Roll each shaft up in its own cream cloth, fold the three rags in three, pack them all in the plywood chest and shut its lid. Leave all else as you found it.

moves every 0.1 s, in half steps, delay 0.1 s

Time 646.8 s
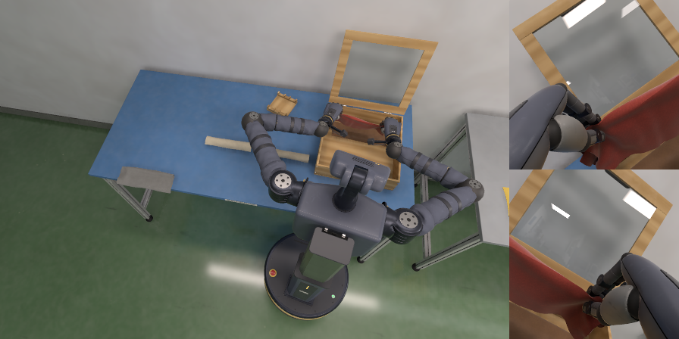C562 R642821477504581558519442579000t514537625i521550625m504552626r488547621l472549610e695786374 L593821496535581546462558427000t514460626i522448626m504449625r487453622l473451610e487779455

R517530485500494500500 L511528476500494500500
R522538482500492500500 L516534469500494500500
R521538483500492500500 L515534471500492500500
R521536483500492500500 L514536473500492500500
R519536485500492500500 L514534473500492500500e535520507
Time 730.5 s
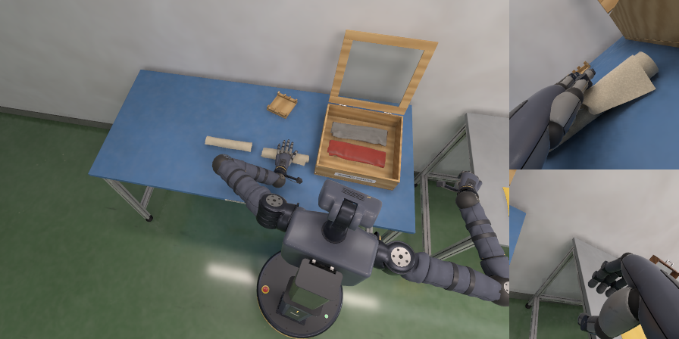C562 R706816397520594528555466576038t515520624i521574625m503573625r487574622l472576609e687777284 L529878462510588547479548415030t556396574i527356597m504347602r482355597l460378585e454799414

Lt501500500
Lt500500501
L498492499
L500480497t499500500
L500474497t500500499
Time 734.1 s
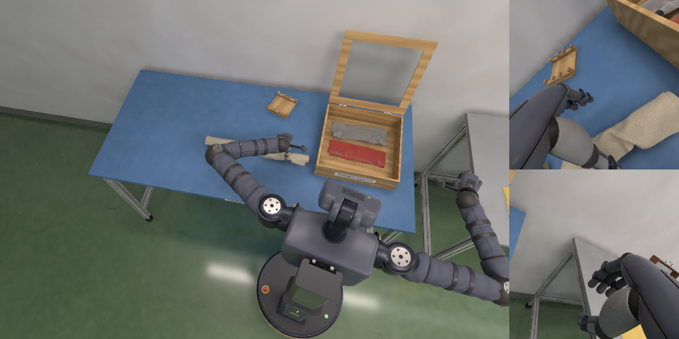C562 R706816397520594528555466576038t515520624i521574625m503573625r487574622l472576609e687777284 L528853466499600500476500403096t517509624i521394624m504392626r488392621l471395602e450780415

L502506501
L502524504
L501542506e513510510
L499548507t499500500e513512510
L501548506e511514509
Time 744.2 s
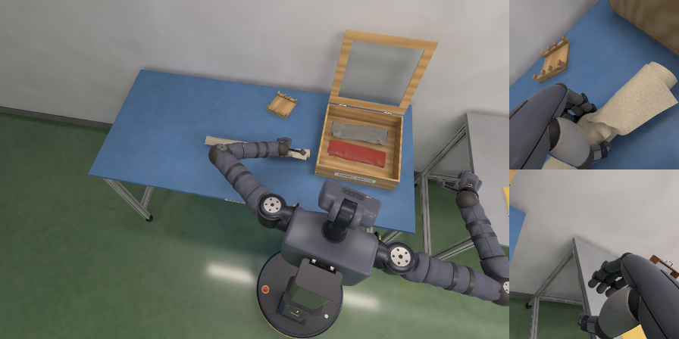C562 R706816397520594528555466576038t515520624i521574625m503573625r487574622l472576609e687778284 L528864468500600500476500403030t517477624i521431626m503433625r487435622l472436609e453783417

hold
hold
hold
hold
hold
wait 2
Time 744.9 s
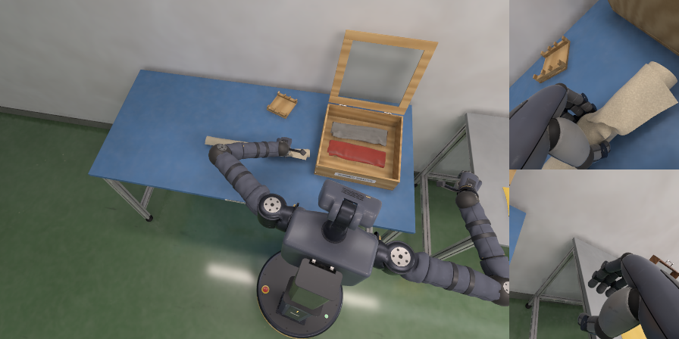C562 R706816397520594528555466576038t515520624i521574625m503573625r487574622l472576609e687778284 L528864468500600500476500403030t517477624i521431626m503433626r487435622l472436609e453783417

hold
hold
hold
hold
hold
hold
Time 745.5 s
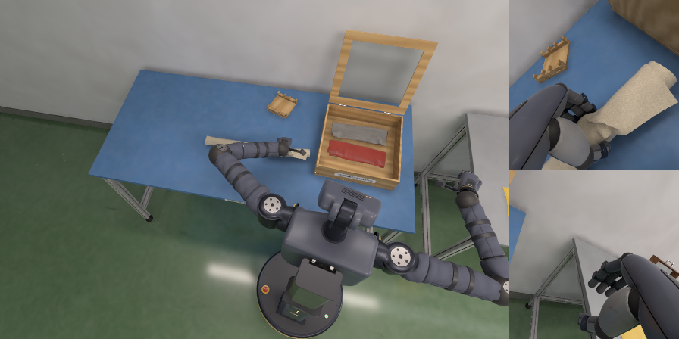C562 R706816397520594528555466576038t515520624i521574625m503573625r487574622l472576609e687778284 L528864468500600500476500403030t517477624i521431626m503433626r487435622l472436609e453783417

hold
hold
hold
hold
hold
hold
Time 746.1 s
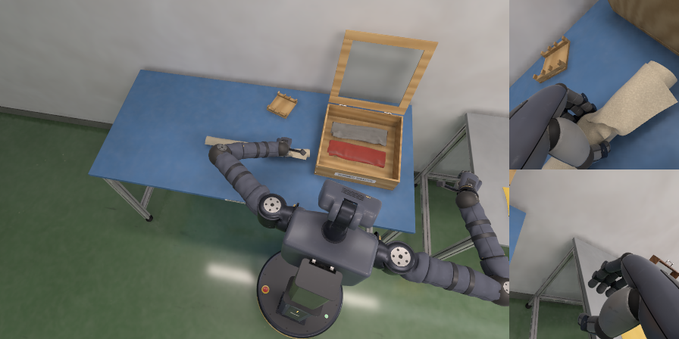C562 R706816397520594528555466576038t515520624i521574625m503573625r487574622l472576609e687778284 L528864468500600500476500403030t517477624i521431626m503433626r487435622l472436609e453783417

hold
hold
hold
hold
hold
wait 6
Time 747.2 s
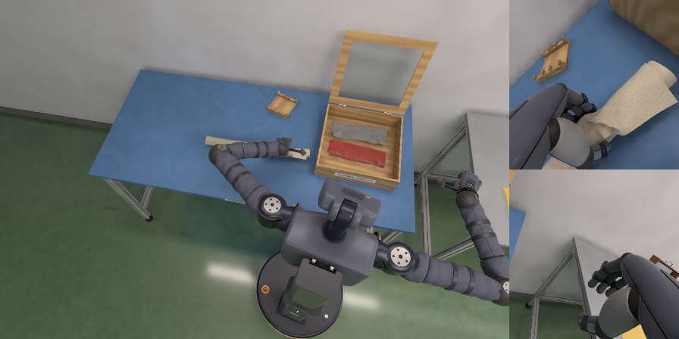C562 R706816397520594528555466576038t515520624i521574625m503573625r487574622l472576609e687778284 L528864468500600500476500403030t517477624i521431626m503433626r487435622l472436609e453783417

hold
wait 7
L502472504
L502448507
L505438509
L507440508e497474500
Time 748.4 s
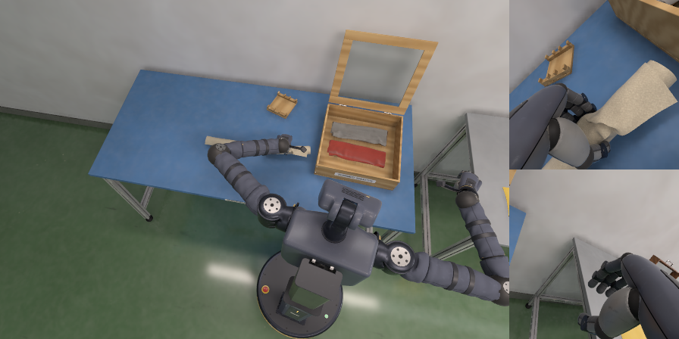C562 R706816397520594528555466576038t515520624i521574625m503573625r487574622l472576609e687778284 L529856469500600500476500403030t517477624i521431626m503433626r487435622l472436609e452780416

L509440512
L513442515
L518444516500502500500
L522448517
L531454516500502500500
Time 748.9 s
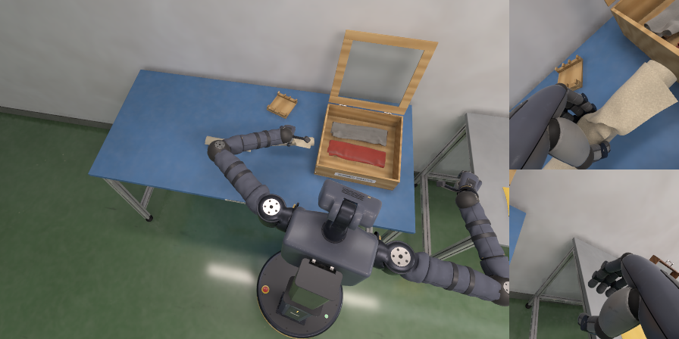C562 R706816397520594528555466576038t515520624i521574625m503573625r487574622l472576609e687778284 L533841474500600500475500403030t517477624i521431626m503433626r487435622l472436609e454775418

L542460515500502500500
L549468512500502500500
L552478508500502500500
L556486503500502500500e548490527
L557492501502502501500e550490526
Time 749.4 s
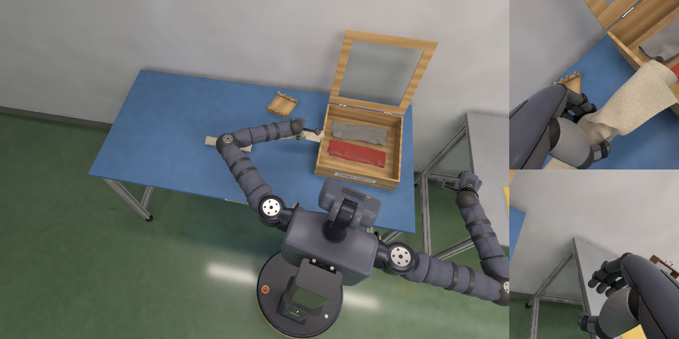C562 R706816397520594528555466576038t515520624i521574625m503573625r487574622l472576609e687777284 L546835477500600500474500404030t517477624i521431626m503433626r487435622l472436609e464772425

L557494501e550490524
L557496499501504498500
L558494500
L558494500500502500500
L556496500500502500500
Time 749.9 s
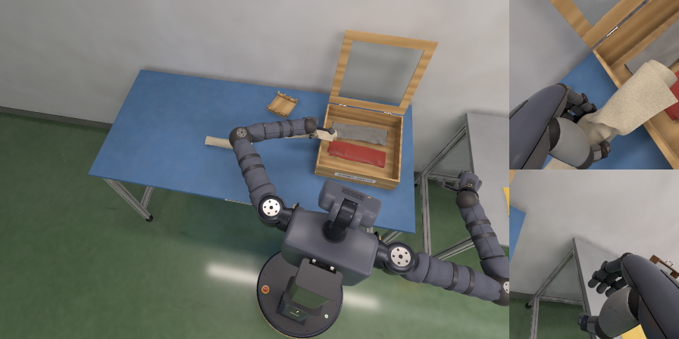C562 R706816397520594528555466576038t515520624i521574625m503573625r487574622l472576609e687778284 L562834478500600500471500404030t517477624i521431626m503433626r487435622l472436609e478771431

L556496500
L557494499500502500500e551492512
L558494500
L557494501503502500500
L557496499
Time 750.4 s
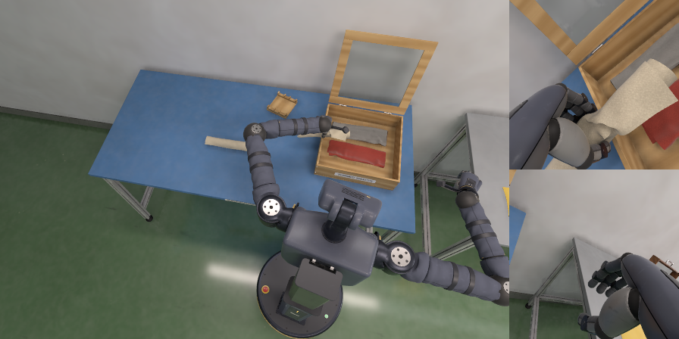C562 R706816397520594528555466576038t515520624i521574625m503573625r487574622l472576609e687777284 L578834478500600500469500405030t517477624i521431626m503432626r487435622l472436609e492771434

L557494499500504500500
L556494500
L556496500
L557496499501502498500e554496499
L558496500
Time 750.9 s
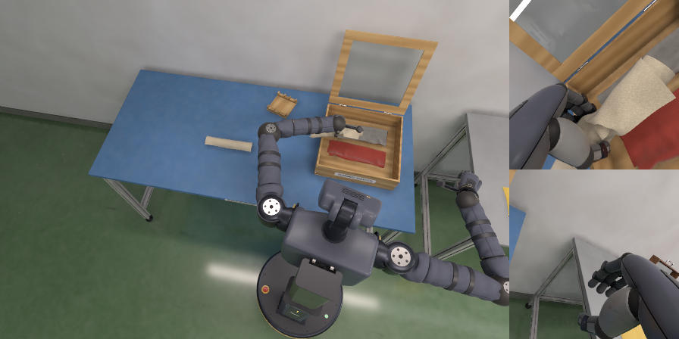C562 R706816397520594528555466576038t515520624i521574625m503573625r487574622l472576609e687777284 L593834479500600500467500406031t517477624i521430626m503432626r488436622l472436609e507772435

L557498501500502500500
L556504500500502500500r500503499
L554504502
L554506502503502500500
L557506501
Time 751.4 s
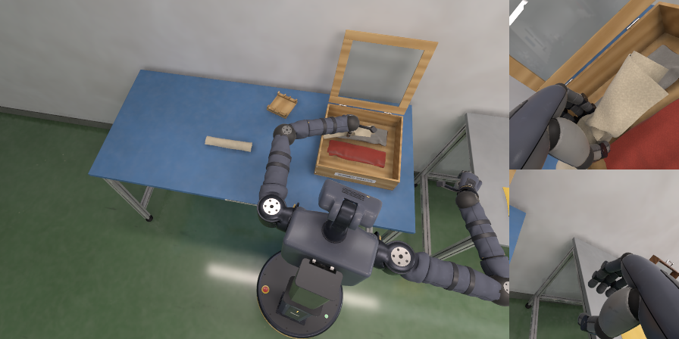C562 R706816397520594528555466576038t515520624i521574625m503573625r487574622l472576609e687777284 L609835480500600500466500406031t516477624i521430626m503432626r488438621l472436609e523775434

L557508501500502500500
L554510502500502500500
L550516501r500501500
L544526502501502498500e554516476
L534538501
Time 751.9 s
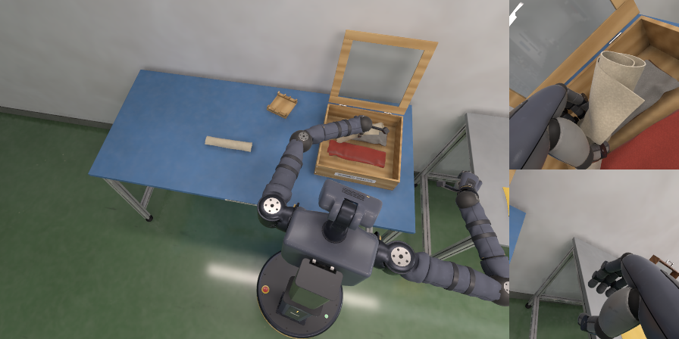C562 R706816397520594528555466576038t515520624i521574625m503573625r487574622l472576609e687777284 L624841481500600500464500407031t516476624i521430626m503432626r488439621l472436609e540780428

L524544501r500501500
L511552499e522552484
L503552500r500502500e511556489
L497556500t501478494r500501500
L500550500
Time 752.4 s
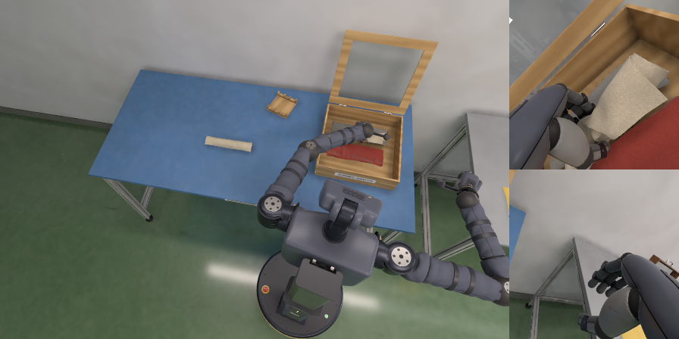C562 R706816397520594528555466576038t515520624i521574625m503573625r487574622l472576609e687777284 L627855481500600500464500407029t516476624i521430626m504433625r487440621l472436609e546792423

L500530500
L498508499i500514496m501506498l500501500
Lt501486496i500510498m501505499r500502499l500502500
Ll500503500
Li500504500m500503500
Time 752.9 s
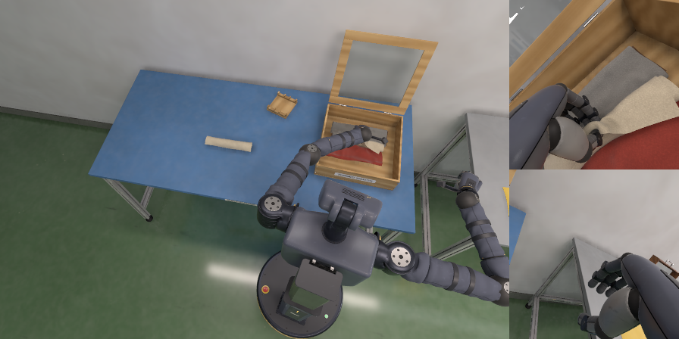C562 R706816397520594528555466576038t515520624i521574625m503573625r487574622l472576609e687777284 L627859481500600500464500407001t517457620i521442623m504439624r487441621l472437609e547794422

Lt500497500l500503500
Lt500500501i500502500r500499501l500503500
Lt499504502i500501500m500501500l500503500
L496502495t499505502m500500501l500503500
L495502491t499505502i500500501
L494502488t499505502i500499501
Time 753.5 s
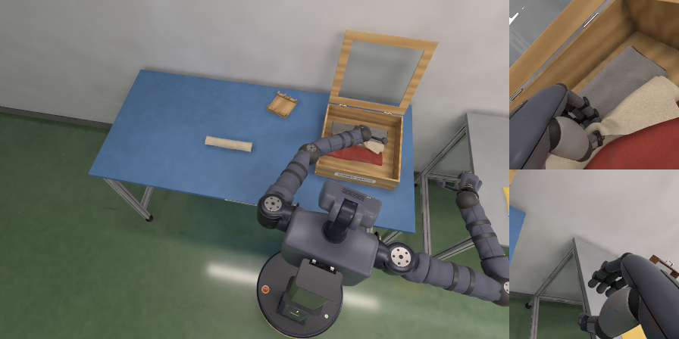C562 R706816397520594528555466576038t515520624i521574625m503573625r487574622l472576609e687777284 L627859480500600501464501407005t516462623i521443624m504441624r487440621l472443609e545794423

L495502486499500502500
L493502487m500501500l500501500
L494504488
L496504492
hold
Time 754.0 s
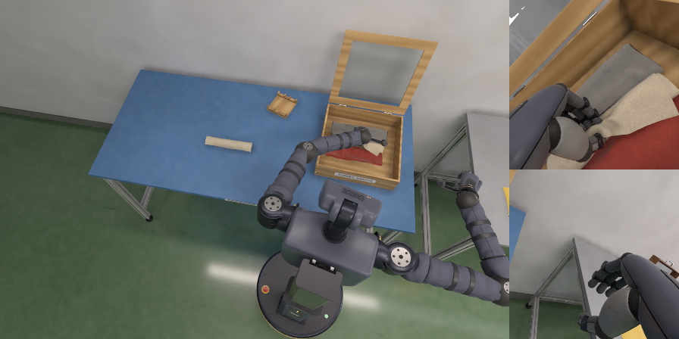C562 R706816397520594528555466576038t515520624i521574625m503573625r487574622l472576609e687777284 L626858477500600501464501407008t515465624i521442625m504441625r487440621l472444609e542793425

Lt500501500
hold
L498506499
L498506496t500504501i500496501m500497501r500496500l500495501
L498504493t500510501i500489501m500490501r500490500l499487501
L496502492t500514500i500485500m500485500r500487500l500483500
L496502492t500512500i500486500m500487500r500489500l500489500
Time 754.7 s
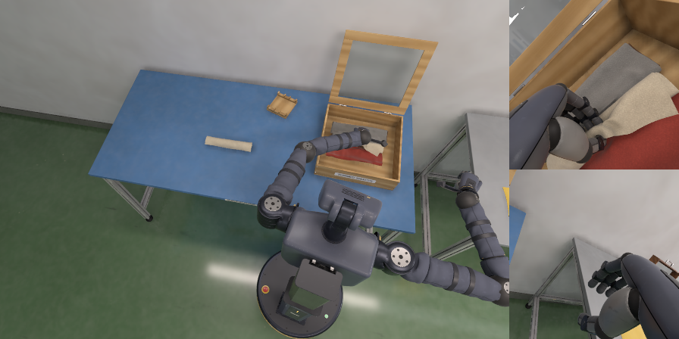C562 R706816397520594528555466576038t515520624i521574625m503573625r487574622l472576609e687777284 L625858477500600501464501407016t515469625i521439625m504438625r487437621l472439610e542793425

L498502493i500489500m500490500l501491499
L499500492i500493500r500497500l501495499
Lm500497500l501496499
Li500500499
L500500500i500503500m500501500
